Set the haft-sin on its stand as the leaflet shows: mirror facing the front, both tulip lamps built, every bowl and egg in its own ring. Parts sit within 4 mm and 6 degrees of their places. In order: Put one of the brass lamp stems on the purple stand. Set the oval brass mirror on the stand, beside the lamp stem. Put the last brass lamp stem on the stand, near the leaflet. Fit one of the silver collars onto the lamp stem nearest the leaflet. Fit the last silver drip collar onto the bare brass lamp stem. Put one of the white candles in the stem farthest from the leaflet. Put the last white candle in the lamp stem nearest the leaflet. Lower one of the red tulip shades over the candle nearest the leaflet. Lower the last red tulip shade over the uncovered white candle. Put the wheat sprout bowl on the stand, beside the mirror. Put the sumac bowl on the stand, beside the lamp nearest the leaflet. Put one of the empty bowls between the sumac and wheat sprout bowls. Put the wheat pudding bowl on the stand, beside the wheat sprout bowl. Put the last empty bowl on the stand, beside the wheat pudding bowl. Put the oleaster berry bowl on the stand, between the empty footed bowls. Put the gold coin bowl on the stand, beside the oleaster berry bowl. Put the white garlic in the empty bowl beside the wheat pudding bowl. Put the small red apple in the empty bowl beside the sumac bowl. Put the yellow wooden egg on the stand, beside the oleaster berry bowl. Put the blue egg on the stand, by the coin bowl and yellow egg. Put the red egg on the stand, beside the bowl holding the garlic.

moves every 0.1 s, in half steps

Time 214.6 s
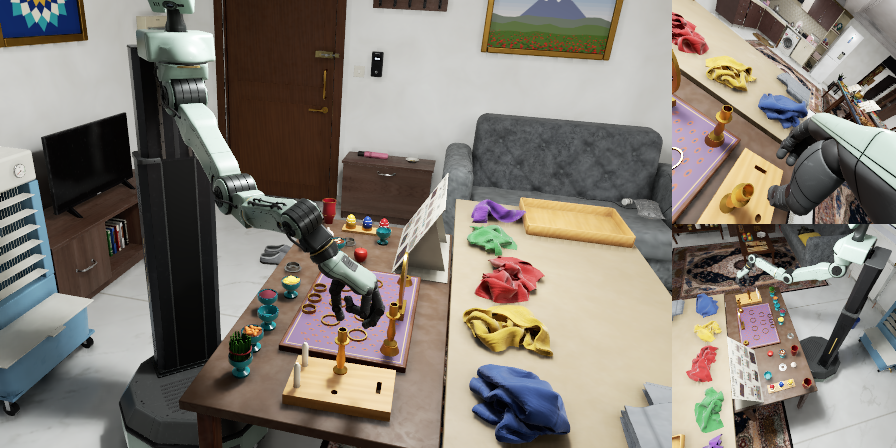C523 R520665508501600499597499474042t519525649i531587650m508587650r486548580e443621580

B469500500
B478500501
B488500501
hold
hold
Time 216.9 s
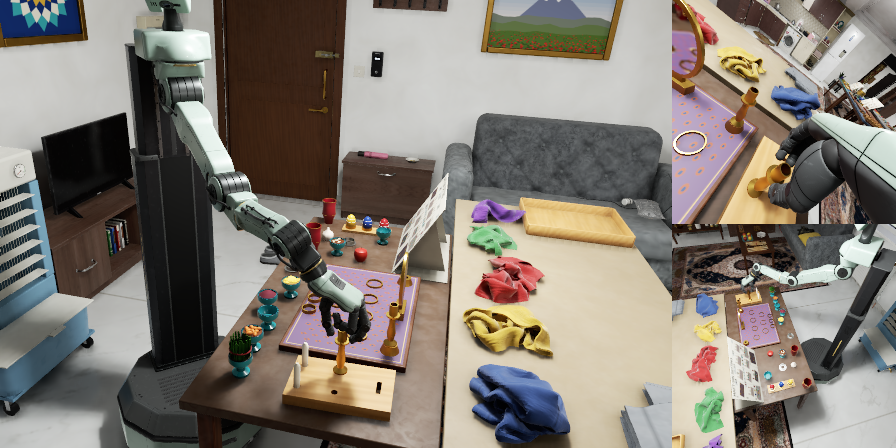C523 R516682514500600499596499473034t519529649i531583650m508583650r486548580e437623589

Rt500504500i500495500m500495500
Rt500504500i500495500m500495500
Rt500504500i500495500m500495500
Rt500504500i500495500m500495500
Rt500504500i500495500m501495500
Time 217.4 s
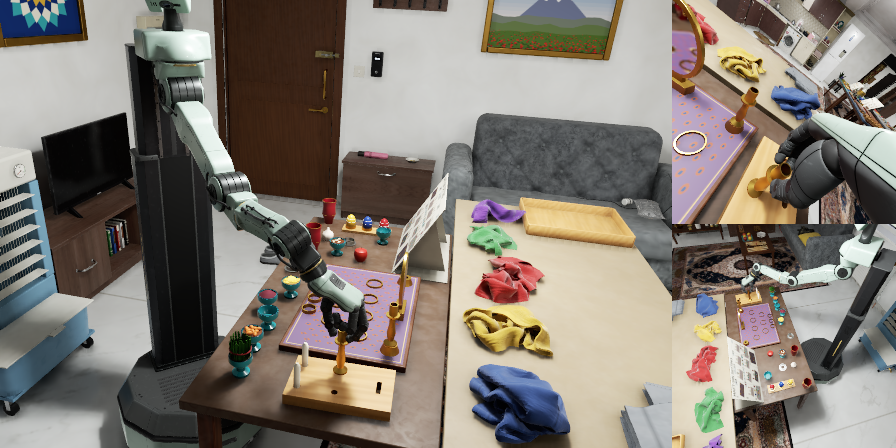C523 R516682514500600499596499473022t519535649i531575650m508576650r486548580e437623589

Rt500504500i500495500m501495500
Rt500505500i500494500m500495500
Rt500501500i500499500m500499500
Rt501508497i499497498m499497498r500500498
Rt502516495i498494497m499494497r500500496
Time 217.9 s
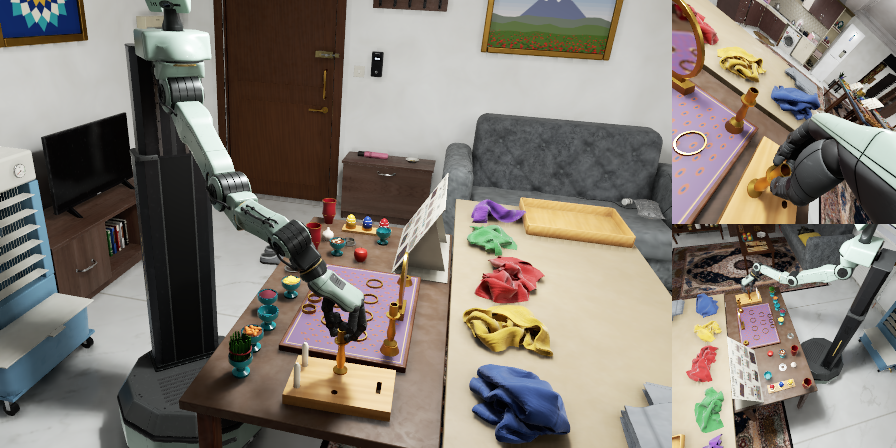C523 R516681514501600499596499473016t519537649i531572650m508573650r486548579e437623589

Rt502520494i498491497m499491496
Rt501518494r500500496
Ri499490497r500500497
Rm500491496r500500497
Rt501517495r500501497
